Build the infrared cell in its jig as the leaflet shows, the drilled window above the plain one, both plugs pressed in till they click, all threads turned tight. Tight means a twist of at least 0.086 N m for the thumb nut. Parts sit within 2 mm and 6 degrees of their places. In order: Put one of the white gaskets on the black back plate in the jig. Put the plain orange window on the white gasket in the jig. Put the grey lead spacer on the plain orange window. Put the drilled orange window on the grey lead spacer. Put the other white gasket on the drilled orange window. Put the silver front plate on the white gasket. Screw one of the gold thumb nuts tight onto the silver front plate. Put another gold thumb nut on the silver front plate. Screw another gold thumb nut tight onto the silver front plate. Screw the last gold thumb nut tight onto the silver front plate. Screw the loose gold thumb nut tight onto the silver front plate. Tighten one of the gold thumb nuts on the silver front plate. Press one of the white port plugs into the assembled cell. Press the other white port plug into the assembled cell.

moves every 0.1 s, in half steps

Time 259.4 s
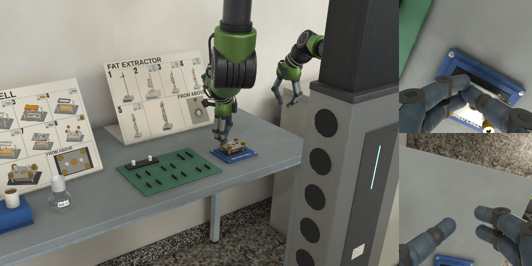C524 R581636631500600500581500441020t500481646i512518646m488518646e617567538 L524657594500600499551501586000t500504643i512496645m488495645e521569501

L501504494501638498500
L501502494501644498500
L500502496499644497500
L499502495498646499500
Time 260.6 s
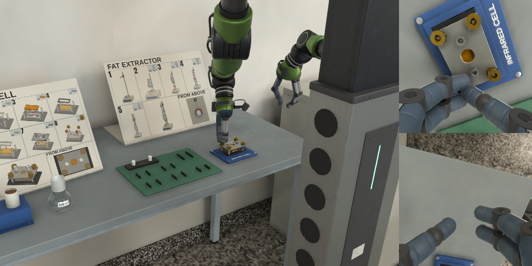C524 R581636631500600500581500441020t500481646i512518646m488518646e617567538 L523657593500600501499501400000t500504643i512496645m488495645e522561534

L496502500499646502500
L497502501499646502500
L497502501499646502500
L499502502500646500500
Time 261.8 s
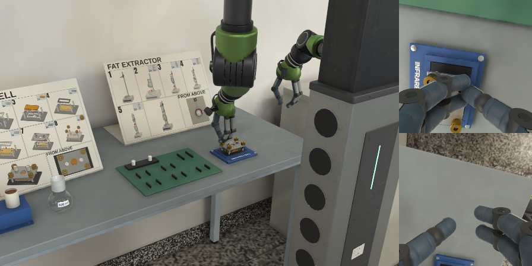C524 R581636631500600500581500441020t500481646i512518646m488518646e617567538 L523657595500600498445502584000t500504643i512496645m488496645e522569501

L501502498503594499500
L501502498503564499500
hold
hold
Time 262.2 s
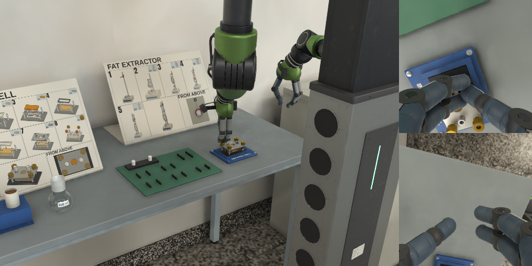C524 R581636631500600500581500441020t500481646i512518646m488518646e617567538 L523657595500600500485500599000t500504643i512496645m488496645e521569497

hold
hold
L499498497m500503499
L499496497t500501500i500500499m500499500
L498490499t500508502i500493501m500493501
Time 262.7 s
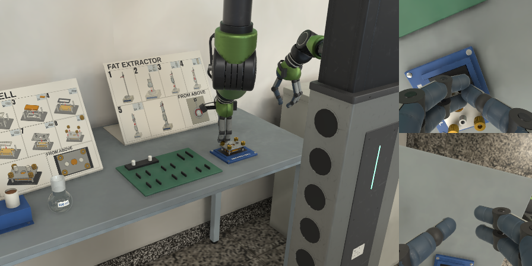C524 R581636631500600500581500441020t500481646i512518646m488518646e617567538 L523657595500600500486500599000t500504643i512496645m488496645e521569497

L498486499t500512502i500489501m500489501
L501486498t500511502i500488502m500489502
Li500493501m500493501
L501496498
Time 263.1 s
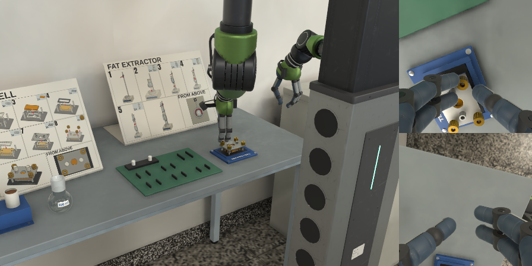C524 R581636631500600500581500441020t500481646i512518646m488518646e617567538 L523655595500600500486500599015t500516645i512485647m488484647e521569496

hold
hold
L501498494502492497500t500502500i500498500m500498500
L503496490507482492500
L505494484513466487500t500502500i500498500
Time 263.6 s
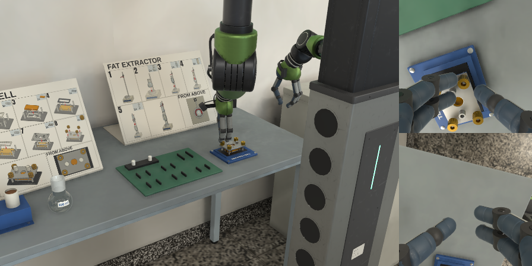C524 R581636631500600500581500441020t500481646i512518646m488518646e617567538 L523655594503600502479499598019t500518646i512483647m488483647e521569495

L506494478517452482500
L510494471525436478500
L512494468530426476500
L515498467534422478500
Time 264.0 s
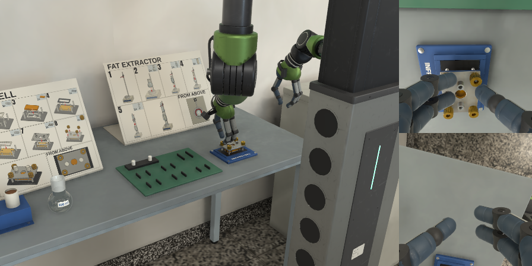C524 R581636631500600500581500441020t500481646i512518646m488518646e617567538 L525654590511598519444491582020t500519646i512482647m488482647e520569486

L515502467536422482500
L516506470538428488500
L514506473537434492500
L510506480531446495500
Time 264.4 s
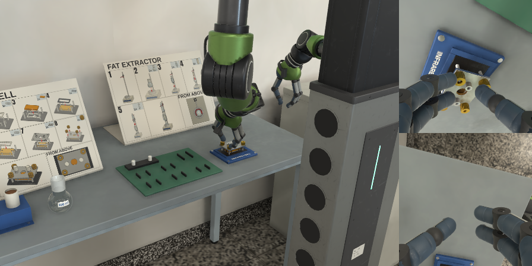C524 R581636631500600500581500441020t500481646i512518646m488518646e617567538 L527655585505590543415482549020t500519646i512482647m488482647e517568480

L507508488523460497500
L504508493514476499500
hold
hold
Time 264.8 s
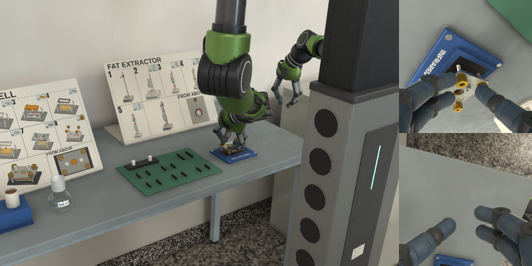C524 R581636631500600500581500441020t500481646i512518646m488518646e617567538 L528656584499586551409478535020t500519646i512482647m488482647e515568481

L501500498
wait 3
L501500498t500499500i500501500m500501500
L501508498
L501516498498500499500
L501522498
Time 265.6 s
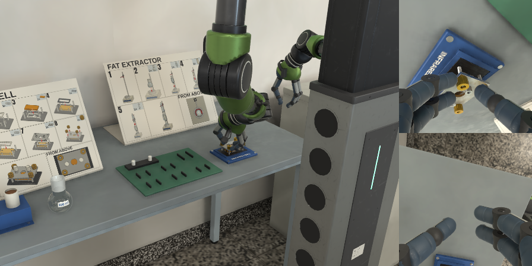C524 R581636631500600500581500441020t500481646i512518646m488518646e617567538 L528657584499586550409479535019t500518646i512483647m488483647e516568482

L501522498
L501516498500498500500
Lt500496500i500504500m500504500
Lt500495500i500505500m500505500
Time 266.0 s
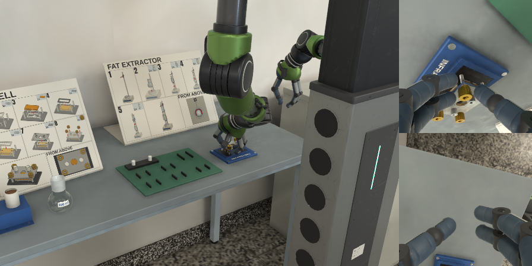C524 R581636631500600500581500441020t500481646i512518646m488518646e617567538 L528660584499587550409479535017t500518646i512483647m488483647e516569484

Lt500495500i500505500m500505500
Lt500495500i500505500m500506500
Lt500500499i500505500m500506500
Lt500500499i500506500m500507499
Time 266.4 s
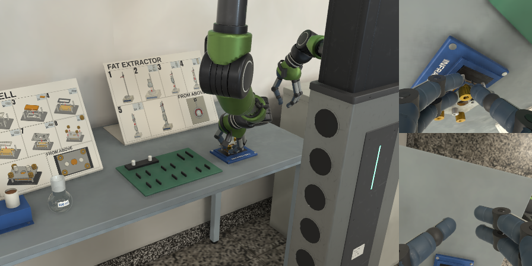C524 R581636631500600500581500441020t500481646i512518646m488518646e617567538 L528660584499587550409479535010t500514646i512490647m488485648e516568483

Li500506500m500508499
Li500505500m500509499
hold
Lm500510498
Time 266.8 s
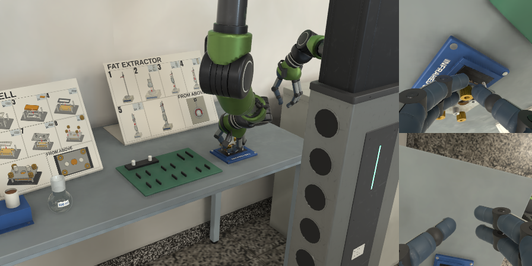C524 R581636631500600500581500441020t500481646i512518646m488518646e617567538 L529660583500587550409480535007t500515646i512495647m488486649e516568483

Lt500497499i500502499m500507497
Lt500493498i500505498m500509496
Lt500491497i500506497m500511495
hold
Lt500492497i500506498m500512496
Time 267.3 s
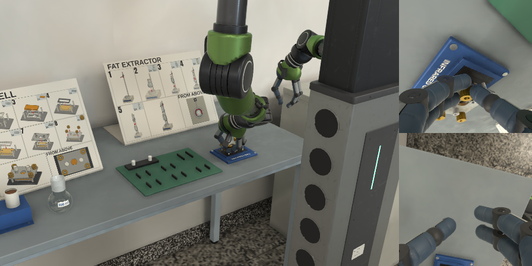C524 R581636631500600500581500441020t500481646i512518646m488518646e617567538 L528660583500587550409480535004t500513645i512497646m488488648e516568483

Li500505497
hold
Li500505497
L499500502
L499498502
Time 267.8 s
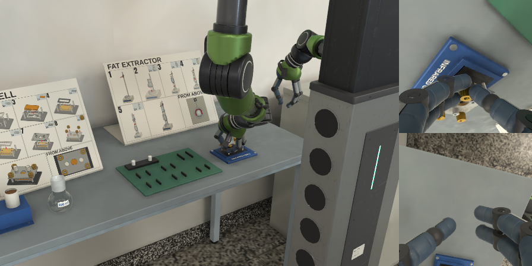C524 R581636631500600500581500441020t500481646i512518646m488518646e617567538 L528660583500587550408480535003t500513645i512497646m488488648e516568483

L499494502
L501490503
L501486503
L501482503
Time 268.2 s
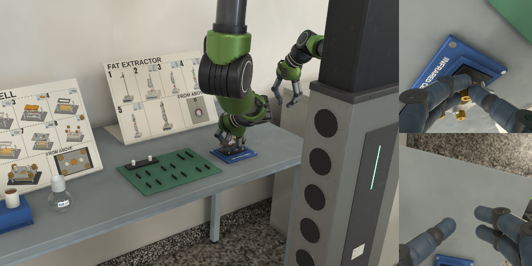C524 R581636631500600500581500441020t500481646i512518646m488518646e617567538 L528659583500587550409480535002t500512645i512497646m488489648e516568483

L499480502
hold
hold
Lt500495498i500503499m500507497
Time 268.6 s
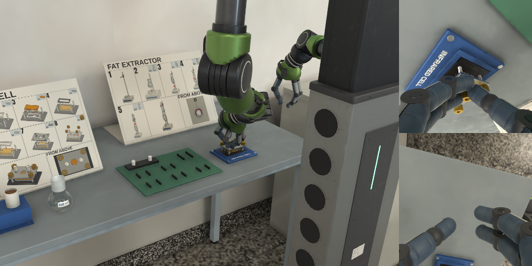C524 R581636631500600500581500441020t500481646i512518646m488518646e617567538 L528657584499587550408479535000t500511644i512501644m488491647e515568482

hold
hold
L504494498488486500500m500508497
L505488496478468498500
L509482493464450495500t500494498i500502499
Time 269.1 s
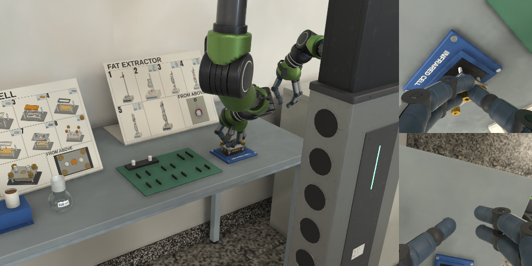C524 R581636631500600500581500441020t500481646i512518646m488518646e617567538 L528656584496589545406481529000t500511644i512501645m488491647e516569484

L510484487457440491500
L513486482451430485500
L513488478448422478500i500503499m500509497
L513490475448414469500
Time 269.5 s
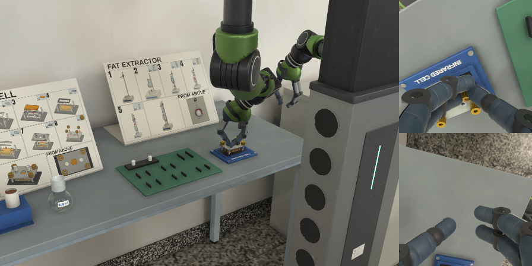C524 R581636631500600500581500441020t500481646i512518646m488518646e617567538 L530654580491598518401492494000t500511644i512501645m488490647e522569497

L509492473451408461500
L506494471455402455500
L505498468461398449500
L503502467470394445500
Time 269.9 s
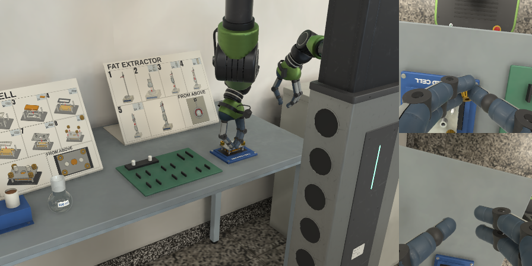C524 R581636631500600500581500441020t500481646i512518646m488518646e617567538 L532653574519598491424509435000t500511644i512502645m488491648e524568510

L503506464479392441500
L501508463490390443500
L501510463499390446500
L502514466510392452500
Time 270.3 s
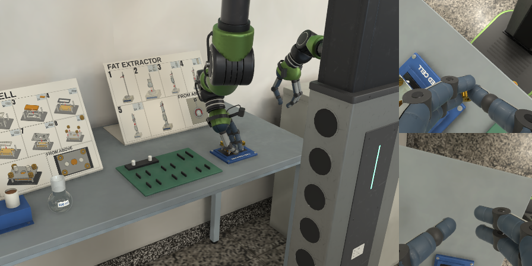C524 R581636631500600500581500441020t500481646i512518646m488518646e617567538 L533655569551585510484521403000t500511644i512502645m488491648e520569504

L504516470516394458500
L505520475519396465500
L504520481521400473500
L504522489521406480500
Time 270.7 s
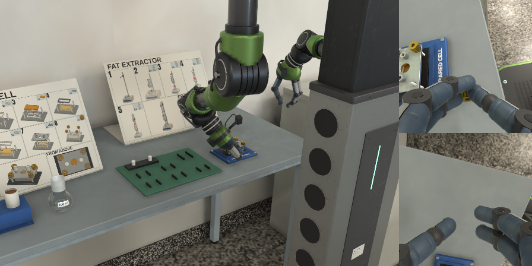C524 R581636631500600500581500441020t500481646i512518646m488518646e617567538 L534658566549571550546527416000t500511644i512502645m488491648e524569487

L505522491520412486500
L506524494517420491500
L506524494515428495500
L505524496510438499500
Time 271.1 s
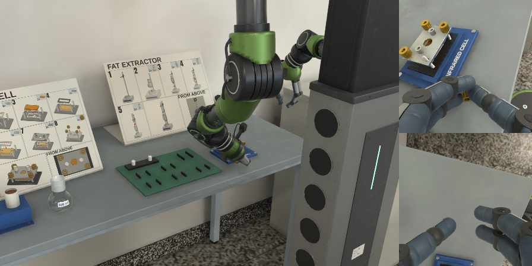C524 R581636631500600500581500441020t500481646i512518646m488518646e617567538 L534662566523564574581530449000t500511644i512502645m488491648e529566473

L503522495507448500500m500510496
L502518497504466500500
L502514497
L500510500
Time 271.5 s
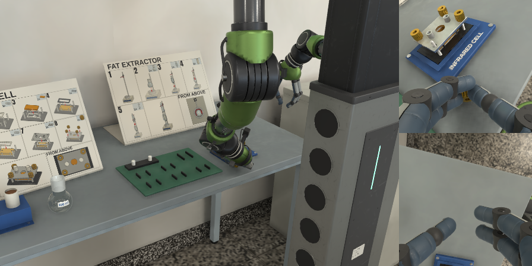C524 R581636631500600500581500441020t500481646i512518646m488518646e617567538 L534665566508562578589531467000t500511644i512502645m488491648e527565468

L500508500
L502506501
hold
hold
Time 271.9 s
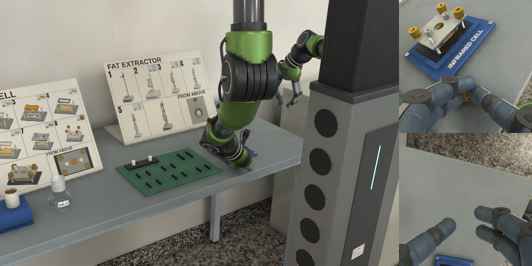C524 R581636631500600500581500441020t500481646i512518646m488518646e617567538 L534666566508562578589531467000t500511644i512502645m488491648e527565468

Lt500495498i500502499m500507497
Lt500498500i500501500m500502499
Lt500501500i500499500m500499500
Lt500502500i500498500m500498500
